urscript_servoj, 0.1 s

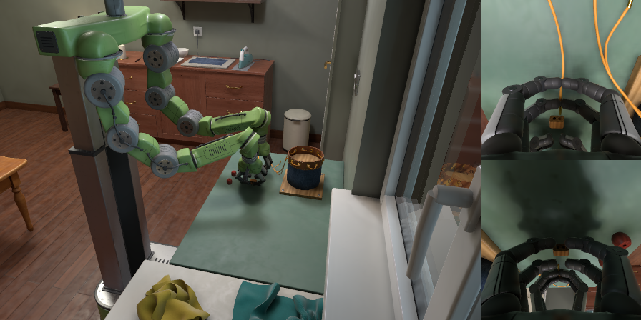R joints -28 9 24 72 58 -118 -110, 484 103 823, 0 36 -93, -100 -1 0, 11, tips 19 -14 131, 18 14 130, -18 14 130, -18 -14 130. L joints 0 -8 44 71 50 -136 -129, 490 203 816, 0 1 -100, 100 0 0, 0, tips 18 7 131, 18 -6 131, -18 -7 131, -18 8 131. Torso joints 708. Base. Camera 758 -1137 1638, -22 84 -49, 97 25 0
servoj([-0.4810, 0.1639, 0.4244, 1.2643, 1.0159, -2.0552, -1.9144]) # right
rq_move(232) # right
set_thumb([0.019, -0.014, 0.131]) # right
set_index([0.018, 0.014, 0.130]) # right
set_middle([-0.018, 0.014, 0.130]) # right
set_ring([-0.018, -0.014, 0.130]) # right
servoj([0.0030, -0.1405, 0.7731, 1.2360, 0.8768, -2.3726, -2.2532]) # left
rq_move(255) # left
set_thumb([0.018, 0.007, 0.131]) # left
set_index([0.018, -0.006, 0.131]) # left
set_middle([-0.018, -0.007, 0.131]) # left
set_ring([-0.018, 0.008, 0.131]) # left
set_torso([0.708])
set_base([0.000, 0.000, 0.0000])

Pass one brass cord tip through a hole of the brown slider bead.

servoj([-0.4897, 0.1764, 0.3958, 1.2481, 0.9847, -2.0037, -1.9450]) # right
rq_move(231) # right
set_thumb([0.019, -0.015, 0.131]) # right
set_index([0.018, 0.013, 0.131]) # right
set_middle([-0.018, 0.013, 0.131]) # right
set_ring([-0.018, -0.013, 0.131]) # right
servoj([-0.0334, -0.1359, 0.7440, 1.2373, 0.8327, -2.3301, -2.2504]) # left
rq_move(254) # left
set_thumb([0.018, -0.004, 0.123]) # left
set_index([0.018, 0.011, 0.119]) # left
set_middle([-0.018, 0.009, 0.119]) # left
set_ring([-0.018, -0.009, 0.120]) # left
set_base([0.000, 0.000, -0.0002])
